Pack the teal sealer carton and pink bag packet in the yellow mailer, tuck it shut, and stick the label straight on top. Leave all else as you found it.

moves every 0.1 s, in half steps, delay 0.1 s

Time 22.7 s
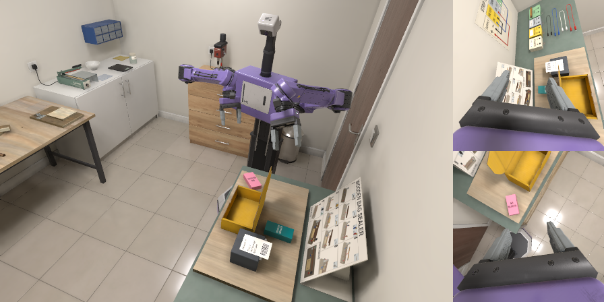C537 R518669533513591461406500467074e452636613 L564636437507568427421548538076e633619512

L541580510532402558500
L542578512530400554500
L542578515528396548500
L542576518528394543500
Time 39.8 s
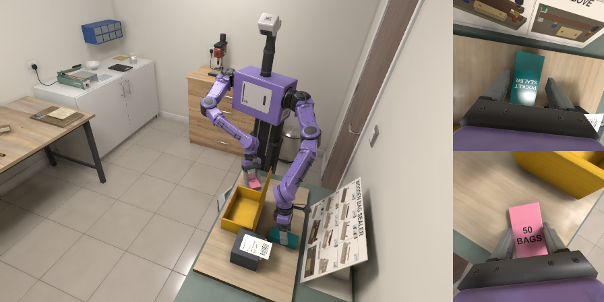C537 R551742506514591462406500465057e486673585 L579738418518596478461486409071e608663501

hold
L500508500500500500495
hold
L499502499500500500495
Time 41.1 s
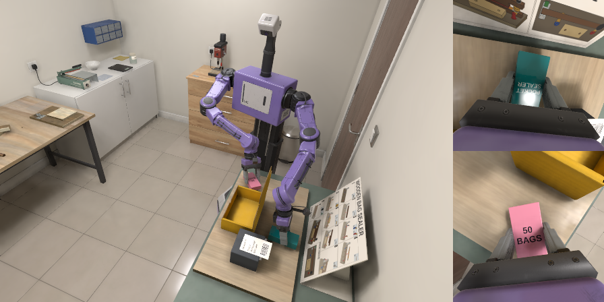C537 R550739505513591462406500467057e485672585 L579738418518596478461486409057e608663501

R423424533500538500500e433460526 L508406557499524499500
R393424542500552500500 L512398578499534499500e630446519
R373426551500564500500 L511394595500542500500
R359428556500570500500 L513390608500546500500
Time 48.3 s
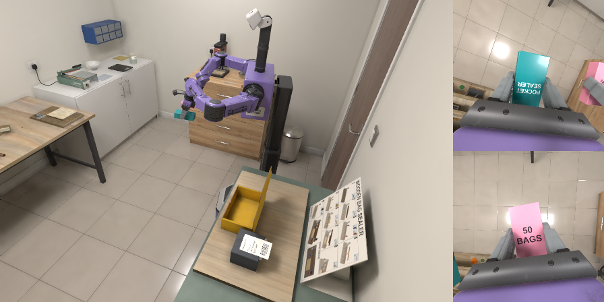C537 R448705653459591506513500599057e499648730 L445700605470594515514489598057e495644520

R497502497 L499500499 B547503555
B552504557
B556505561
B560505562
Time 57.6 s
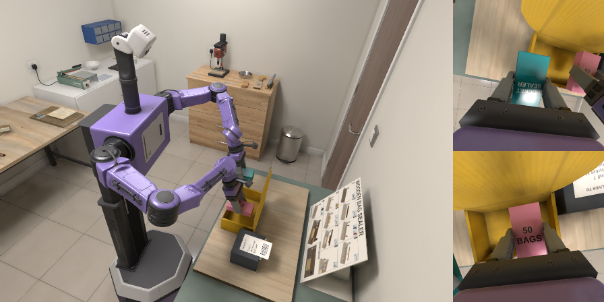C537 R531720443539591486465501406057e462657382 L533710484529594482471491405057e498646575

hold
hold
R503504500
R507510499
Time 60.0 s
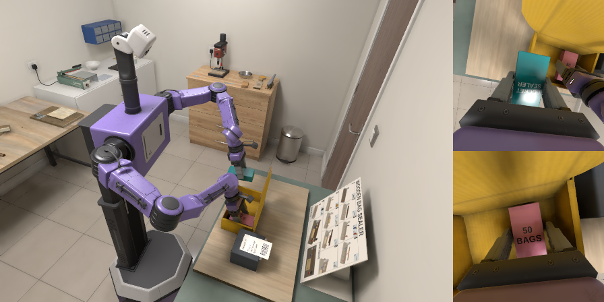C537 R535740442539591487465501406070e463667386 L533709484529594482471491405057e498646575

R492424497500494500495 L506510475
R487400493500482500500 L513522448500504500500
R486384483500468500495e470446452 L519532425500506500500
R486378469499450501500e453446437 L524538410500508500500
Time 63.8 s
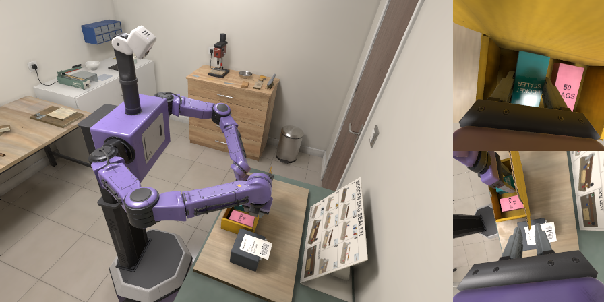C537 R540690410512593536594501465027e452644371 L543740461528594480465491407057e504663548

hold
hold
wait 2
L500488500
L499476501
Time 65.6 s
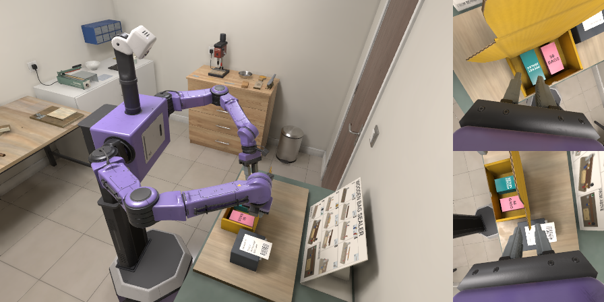C537 R540690410512593536594501465027e452644371 L544703473515593466415494447031e501646568

L551442532499576496500
L558452528500574494500
L565468523500572494500
L569480519500568494500
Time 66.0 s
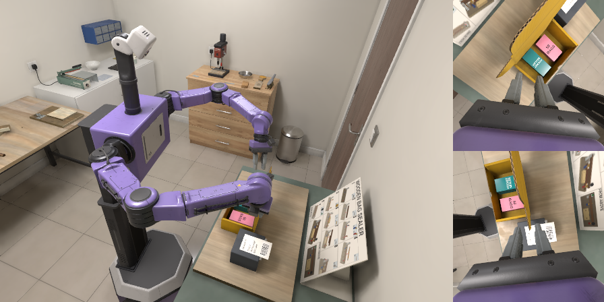C537 R540690410512593536594501465027e452644371 L552693478501592462401496487028e501643566

L566490516500560494500
L559496512501552496500
L547498511500538497500
L532498507500526497500
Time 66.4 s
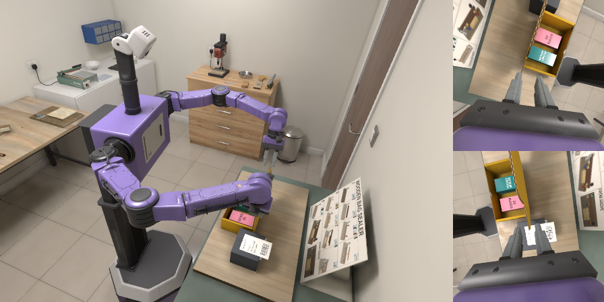C537 R540690410512593536594501465027e452644371 L562691481490593464403498523028e503642554

L517500506500514497500
hold
hold
L500500500
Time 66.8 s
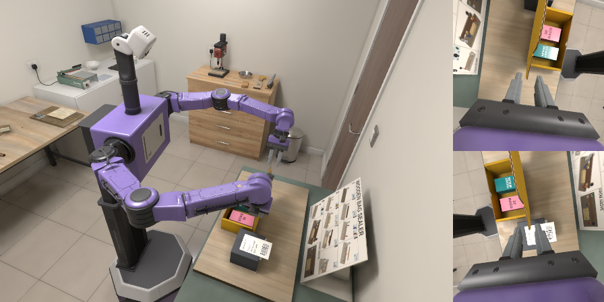C537 R540690410512593536594501465027e452644371 L567691482486593465406499534028e503642547

L500500500500500500500
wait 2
R501508504 L497508497
R503518509 L497516494
R503534514499500499500 L494532489
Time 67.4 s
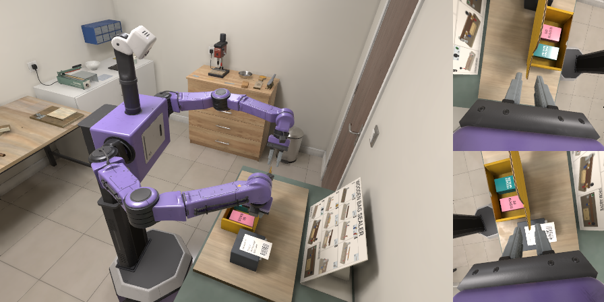C537 R540691410512593536594501465027e452644371 L566691482486593465406499535028e503642547

R505546517 L493544484
R507552521 L492552480
R507552521 L492552480
R505542517 L493544484
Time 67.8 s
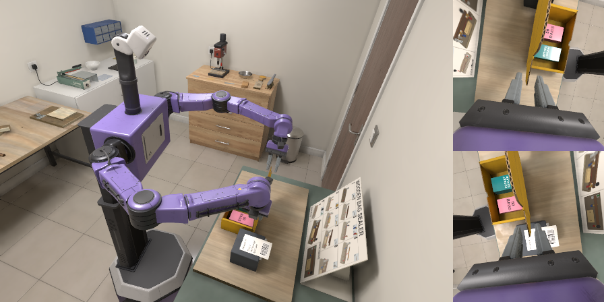C537 R541698413512593535594501465027e453647372 L565698479486593465406499534028e504645546

R504530513 L496530490
R501516507 L497516494
hold
hold
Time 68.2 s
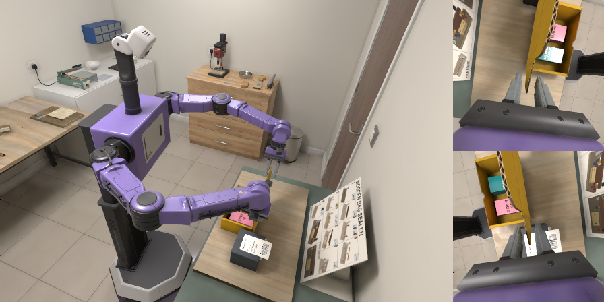C537 R542703415513593535594501465027e454649373 L565703477486593465406499535028e504648546

R499500499500500500473 L500500500500500500472
hold
R500500500
hold
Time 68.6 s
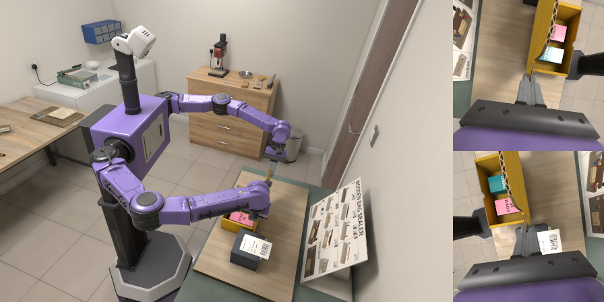C537 R542703415513593535594501465002e454649373 L565703477486593465406499535002e504648545

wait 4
L500500503
hold
hold
R499500501500506500505 L497500503500494500505
R497500503500512500500 L496500504500488500500
R494500503500524500500 L493500504500476500500
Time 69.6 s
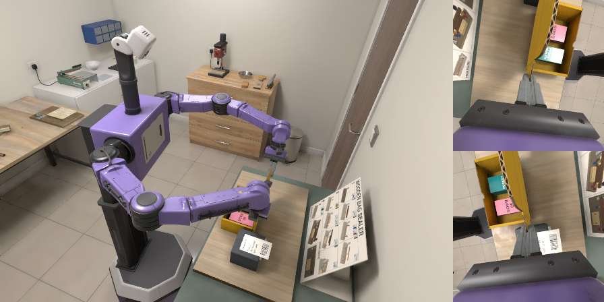C537 R542703415513593535593500464002e454649373 L565703477487593465406499533002e504648546

R491500506500534500500e479508481 L490500504500466500500
R490500507500544500500e476510478 L487500504500454500500
R489500508500552500500 L486500503499446499500e495502561
R487500510500558500500 L483500503499442499500
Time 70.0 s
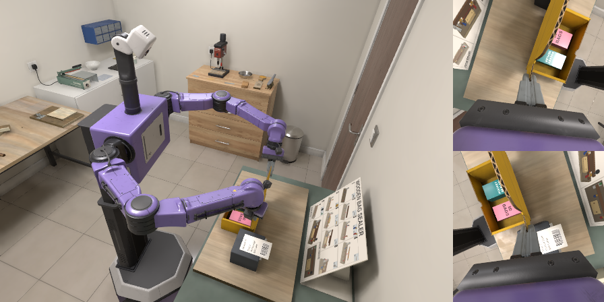C537 R540703416520593532585500447002e451650370 L563703478495593463401500514002e504648553

R486500511499560499500 L482500501499440499500
R486500514500562497500 L482502498499440499500
R487500513500562497500 L482502498499438499500
R489500514500562497500 L482502496499438499500
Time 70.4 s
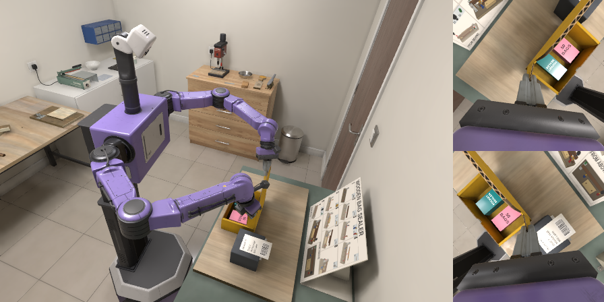C537 R538703418531592523562499422002e447651367 L560703478509592463402501481002e502648562

R490500515500560497500 L482502496497438497500
R490502515500560497500 L482502496497440497500
R490502518501560496500 L480502494496440496500
R490502518502560493500 L480502494494440497500
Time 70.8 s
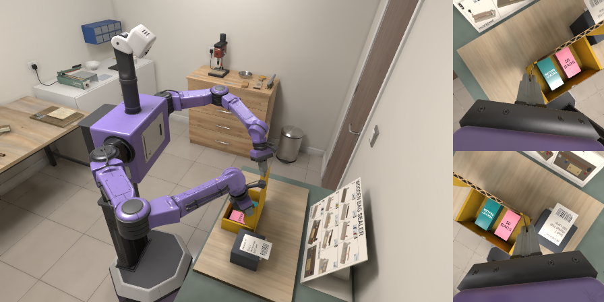C537 R536703420539591511532497405002e446650366 L557703477523591467414503448002e501646567

R490502518502560493500 L480504491493440496500
R488504520502560490500 L480504491492440494500
R488506520502558487500 L479506493490442490500
R487508521502556482500 L476508493486444486500
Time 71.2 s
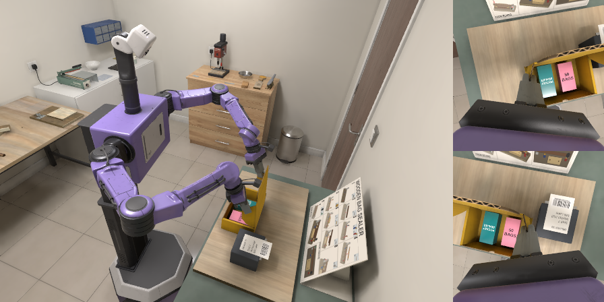C537 R535704423545589496498497400002e448649368 L554704476537589474437503423002e501645567

R484510521502552476500 L473512495485448481500
R480514522500548469500 L470516498480452477500
R474518522498542463500e517518512 L467520501478456471500
R471524519496534459500e517520514 L466524502475464466500e500528508
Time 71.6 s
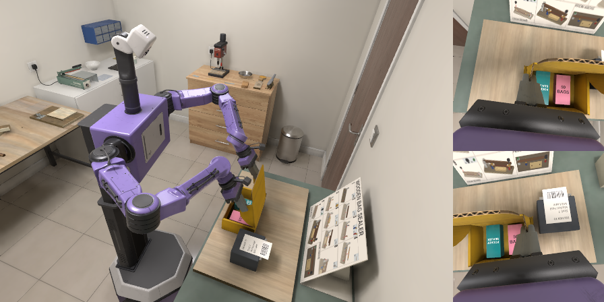C537 R532706427555582481469499405002e451649370 L550706475554582479462501407002e501644567

R469528519494528453500 L466530505475472460500
R469534517489518449500 L466536508475482454500
R469540514488510448500 L467540509477490450500
R470544512484504446500 L469544511478496449500
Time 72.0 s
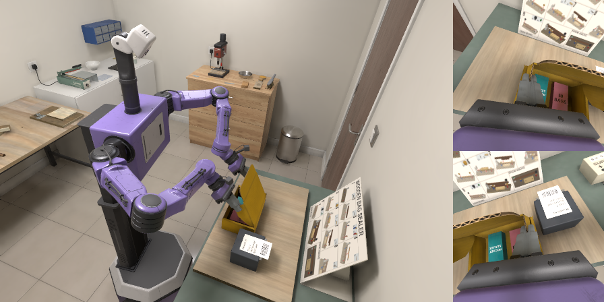C537 R527710430571563468455506411002e454652373 L544710476575563478476494403002e501649568

R472546511482502447500 L472546511479498447500
R474546508481498449500 L474546511482500447500
R477544505479496453500 L479544510485504450500
R483538503478492463500 L484538510492506457500
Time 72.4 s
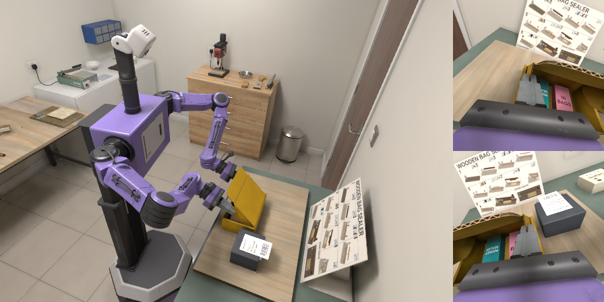C537 R523717432586535463458510410002e460655379 L539717478590534473474491404002e502656566

R486530500478492474500 L489530508500508466500
R492518497480492486500 L496518507506508477500
R494510497486494494500 L497510506510508487500
R497504497490496498500
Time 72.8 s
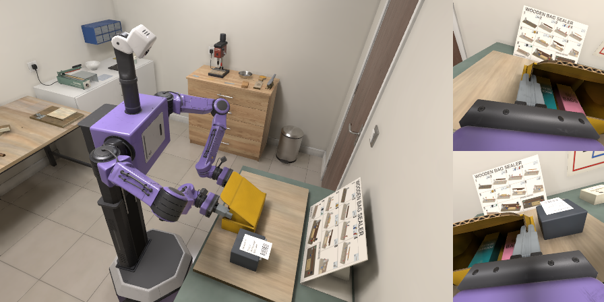C537 R521722432592517465463504407002e466658387 L538722479593516468468495405002e502662562

L500500503504502499500
R499500499
hold
hold
L499500501500500500514
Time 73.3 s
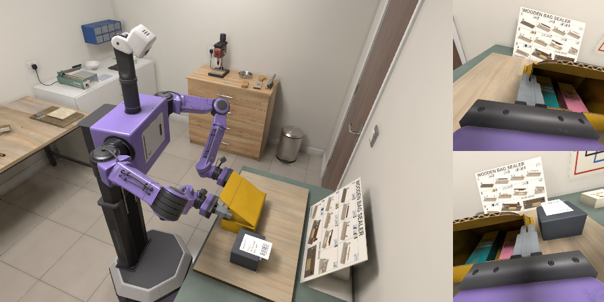C537 R520722431593515466465501406002e466658388 L538722479593515467466499406002e502662562

L496500501
L490498504
L480496505
L469492511500498503500
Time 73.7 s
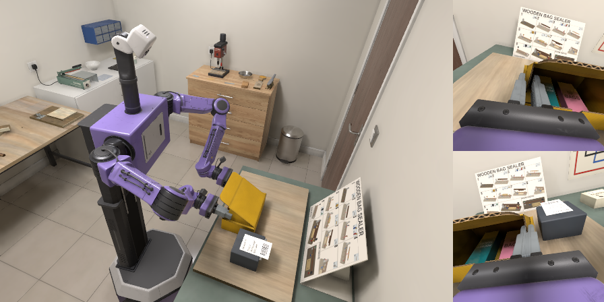C537 R520722431593515465465501406002e466658388 L537722480593515466466499406016e502662562

L457488514497498506500
L443480513496494515500
L433470509493490527500
L424454499490482544500
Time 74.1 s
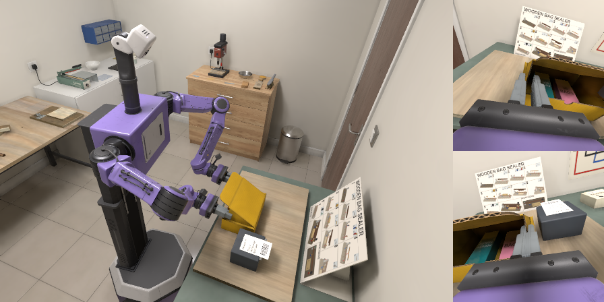C537 R520722431593515465465501406002e466658388 L530720482593519468468496405016e502661564

L420442489485476559500
L425430478484470572500
L438424468482468579500
L465424456482468582500
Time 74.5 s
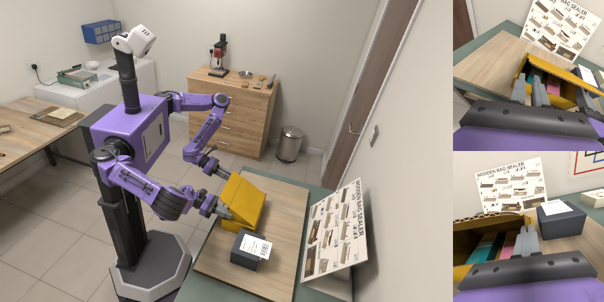C537 R520722431592515465465501406002e466658388 L517711480585547478485481403016e502657565

L491430448479468582500
L512446444481470578500e505524479
L523464447482474568500e505530473
L522492459485482551500e502532476
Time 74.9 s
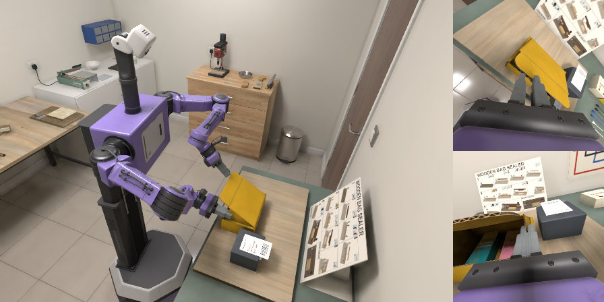C537 R520722431592515465465501406002e466658388 L515700472560579485514470406016e502657563

L513512473491488534500e500532483
L502526487496494518500
L493530498
L493524501
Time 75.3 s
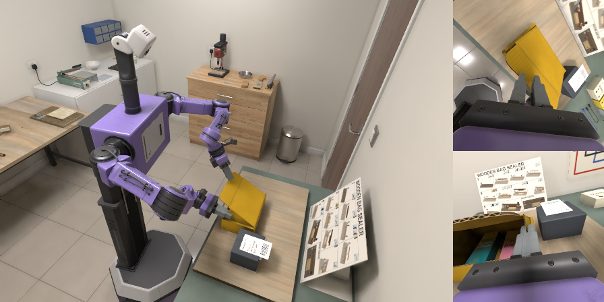C537 R520722431592515465465501406002e466658388 L517701468544588484527470408016e502662559

R500500500500500500514 L494518503
R499500501
R496500501 L499508501
R490498504
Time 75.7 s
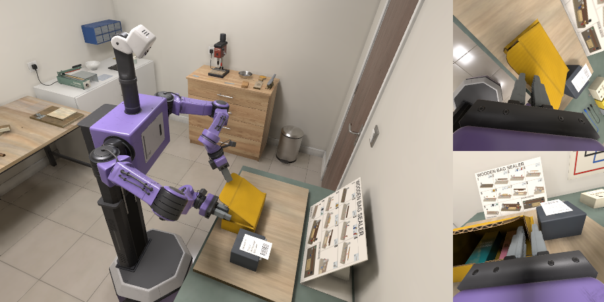C537 R520722431592515465465501406016e466658388 L516704468544588484527470409016e502664560

R483496505
R472494508
R462492507500500500504
R453488495501500501500
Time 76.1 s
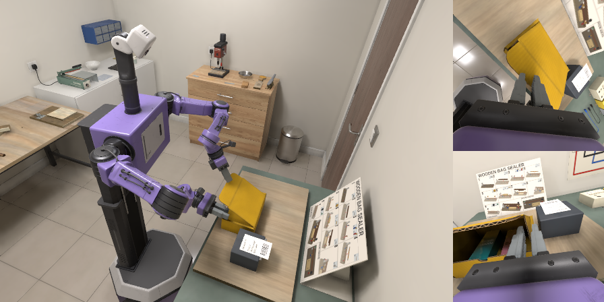C537 R517721432593515465465501406016e467657389 L516704468544588484527470409016e502664560

R452482480501500504508
R460476453504500510500
R473472435507500516507
R488470422508502523500 L501500499
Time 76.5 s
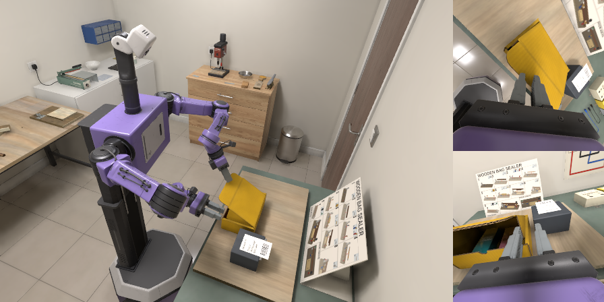C537 R509718429592519466465501406035e465653386 L516704468544588484527470409016e502664560

R497472425508500526500
R502476439508500523500
R503484458508500517500
R503490477
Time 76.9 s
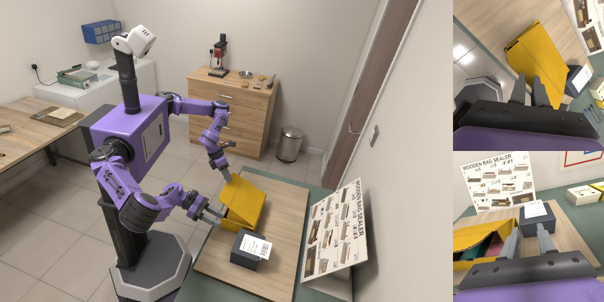C537 R508714417589533467465501406035e450647369 L516704468544588484527470408016e502664560

R503496489501500504503
hold
hold
hold
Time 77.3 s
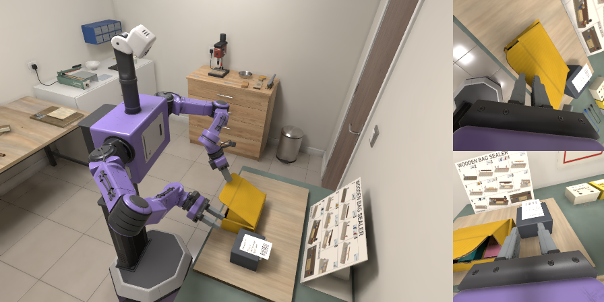C537 R509713415588536468465501406038e444646366 L516704468544588484527470408016e502664560

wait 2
R509496497501500504500
R517494495504500510505
R535486491507500518500
R551484487510500527507
R572484491512500536500
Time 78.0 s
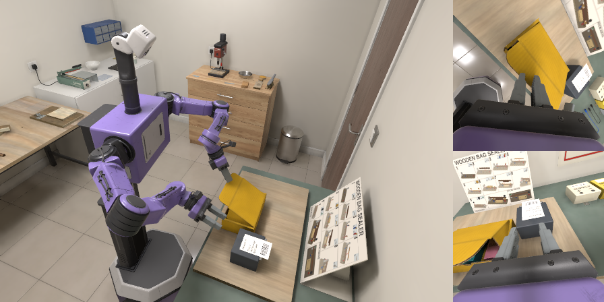C537 R511712414586540468465501406043e442645364 L516704468544588484527470408016e502664560

R586486500515500544508
R602494521516498545500
R610504541518498547505
R614518565518498544500
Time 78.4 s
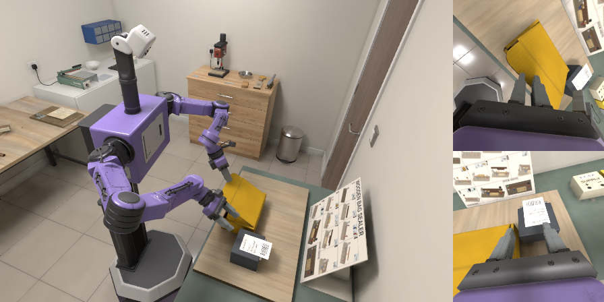C537 R524710413575560471464500407058e442641365 L516704468544588484527470408016e502664560

R613530582518500544500
R610540596515500541500
R605548602514500537500
R593556599512498533500
